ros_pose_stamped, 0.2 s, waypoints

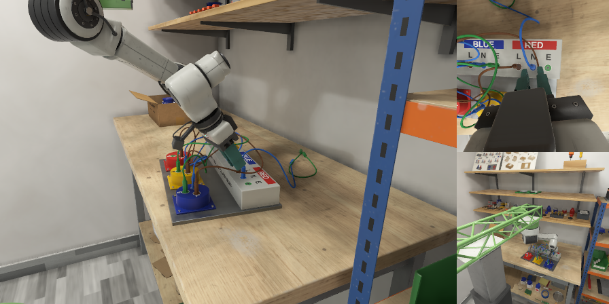R 673 -99 111, 52 10 -85, 20 -98 0, 19. Base. Camera 460 -775 387, 26 91 -33, 96 -28 -1
pose: {position: {x: 0.6726, y: -0.0989, z: 0.1108}, orientation: {x: -0.956, y: -0.098, z: -0.274, w: 0.026}}
gripper: {position: 0.0194}
base: {forward: 0.0000, left: 0.0000, turn_left: 0.000}

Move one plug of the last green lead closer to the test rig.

pose: {position: {x: 0.6772, y: -0.1094, z: 0.1476}, orientation: {x: -0.959, y: -0.093, z: -0.266, w: 0.028}}
gripper: {position: 0.0294}
base: {forward: 0.0000, left: -0.0001, turn_left: 0.000}
